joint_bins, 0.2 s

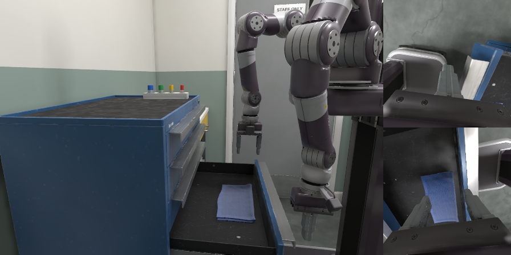R joints -23 41 40 108 -1 -11 -66, 299 -85 754, 2 1 -100, -100 0 -2, 70. L joints 46 44 84 76 -1 -29 -135, 164 295 645, 5 5 -100, 100 0 5, 0. Torso joints 718. Base. Camera 374 914 1071, 16 -96 -21, -99 -16 -1

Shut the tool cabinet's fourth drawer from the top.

128 128 128 128 128 128 128 190 127 129 128 127 128 128 128 0 128 128 128 128
